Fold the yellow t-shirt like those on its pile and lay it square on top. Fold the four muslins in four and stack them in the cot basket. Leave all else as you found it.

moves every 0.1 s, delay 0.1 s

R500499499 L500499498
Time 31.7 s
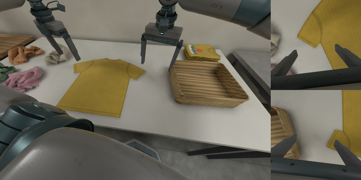C553 R526575348500600500409500542128e599519305 L405578372500600500591500458128e354520304 E525552

R500497499 L500497499
R500493498e499494501 L501492499e501494502
R501485498e499487501 L501485499e501486502
R501477498e499479501 L501476498e500479501
R501471499e498474501 L500470498e501474501
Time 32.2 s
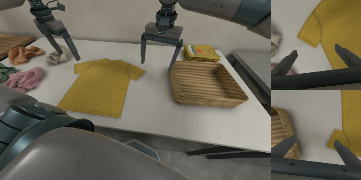C553 R526575348500600500409500542128e599519305 L405577372500600500591500458128e354520304 E525552

R500468499e498472501 L500467498e501472501
R500468499e498472501 L500468499e501471501
R500469499e498472501 L500469499e501472502
R501471499e499473501 L500471499e501473502
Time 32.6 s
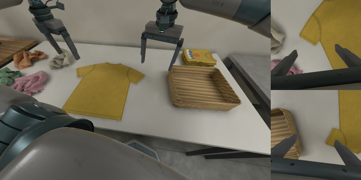C553 R526574348500600500409500542128e598518305 L405576372500600500591500458128e354519304 E525552

R501472498e499474501 L500472498e501473501
R501473498e499475501 L500473498e501474501
R500474498e499476501 L501473498e501475501
R500474499e498476501 L501474498e500476502
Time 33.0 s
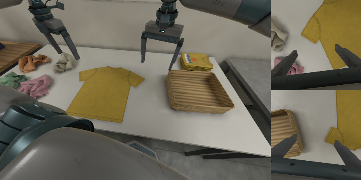C553 R526573348500600500409500542128e598518305 L405576372500600500591500458128e355519304 E525552

R500474499e499476501 L500474499e500476502
R501473499e499475501 L500473499e500475502
R501473498e499474501 L500472499e501474502
R501476498e499476501 L501475498e500475502
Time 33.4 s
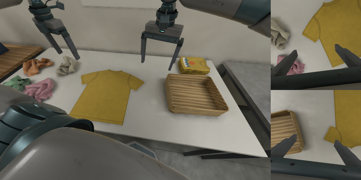C553 R526573348500600500409500542128e598518305 L405576372500600500591500458128e354519304 E525552

R501482498e499480502 L501481498e499480502
R500489499
hold
hold
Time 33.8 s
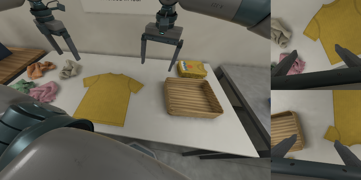C553 R526575348500600500409500542128e599519305 L405578372500600500591500458128e354520305 E525552

L500498498
R501498498
hold
R501499498
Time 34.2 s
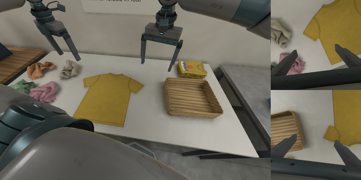C553 R526575348500600500409500542128e599519305 L405578372500600500591500458128e354520304 E525552

B498505503
B493515510
B487526517
B482537524
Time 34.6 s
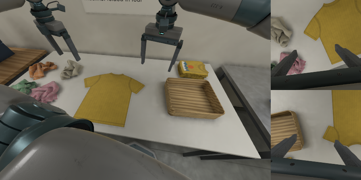C553 R525575348499600500409500542128e597519305 L404577372499600500591500458128e352520304 E525552

B478546530
B474553535
B471556538
B470558540
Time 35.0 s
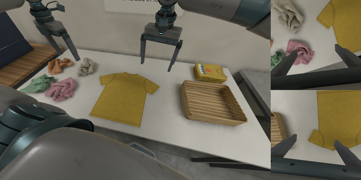C553 R525575348500600500409500542128e598519305 L404578372500600500591500458128e354520304 E525552

B471558540
B472557538
B474552535
B478545530
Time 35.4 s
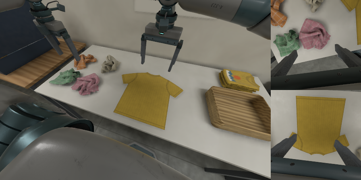C553 R526575348500600500409500542128e595519307 L405578372500600500591500458128e350520302 E525552

B483535524
B488525517
B493514510
hold
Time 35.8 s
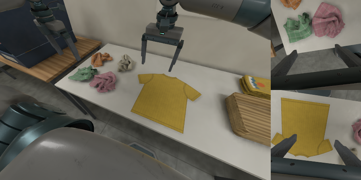C553 R527575348501600500409501542128e599519305 L406578372501600500591499458128e354520304 E525552

hold
hold
hold
hold
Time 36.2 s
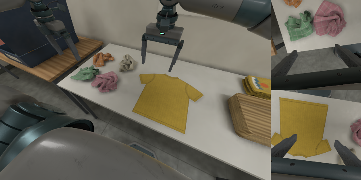C553 R526575348500600500409500542128e599519305 L405577372500600500591500458128e354520304 E525552

hold
hold
hold
hold
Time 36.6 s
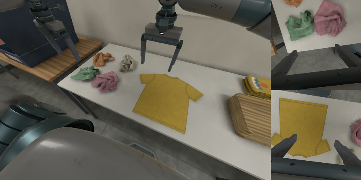C553 R526575348500600500409500542128e599519305 L405578372500600500591500458128e354520304 E525552

L500500499
L500502499500499499500
L500506500500497498500
L501510500499495497500e497516504
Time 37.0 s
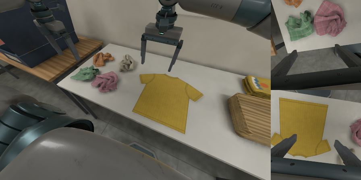C553 R526575348500600500409500542128e599519305 L405578372500600500591500458128e354521304 E525552

L502515501498493496500e497522507
L504519502498492495500e497528509
L507524503497491494500e496532508
L510527505497490493500e498536511
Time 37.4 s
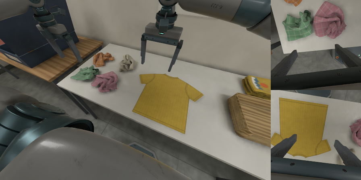C553 R526575348500600500409500542128e599519305 L405583373505600498593495465128e353527306 E525552

R500499498 L515531506496489492500e500540514
L520534507495489492500e503546519
L526536508495489492500e506547523
L533537509494489493500e510551526
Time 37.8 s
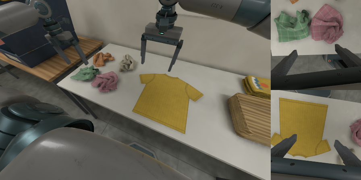C553 R526575348500600500409500542128e599519305 L410593376515599494596485477128e352539309 E525552

L541537510493489493500e516550530
L548537511493490494500e521549533
L555534512493491494500e528544538
L562531513493492496500e533542540
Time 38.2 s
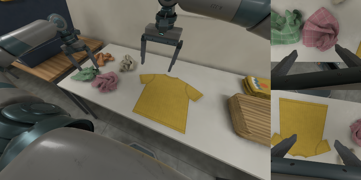C553 R526576348500600500409500542128e599519305 L420605379523597489597476490128e357556319 E525552

L568526512493493497500e539536543
L572522511494495499500e544528545
L575517510495496500500e548522545
L576512509496496502500e552515545
